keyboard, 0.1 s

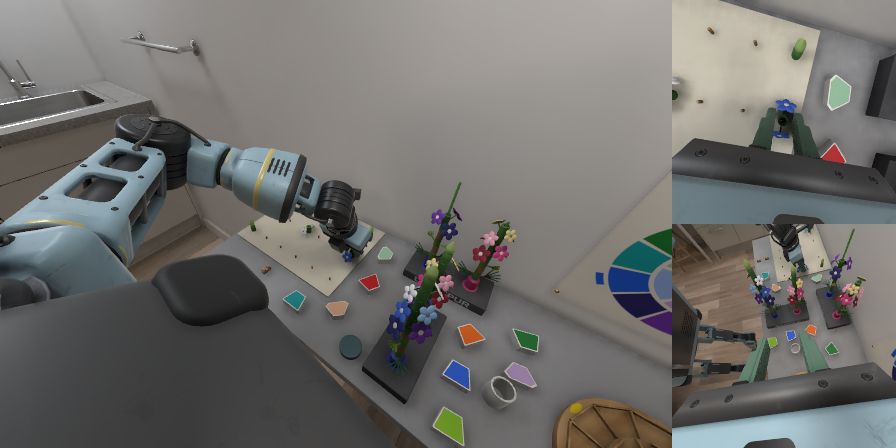R 307 194 100, -54 73 41, 61 0 79, 42. L 43 495 448, 22 93 29, 79 0 -61, 24. Base. Head 44 42. Camera 523, 0 67 74, 100 0 0

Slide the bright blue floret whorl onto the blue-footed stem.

L> x24
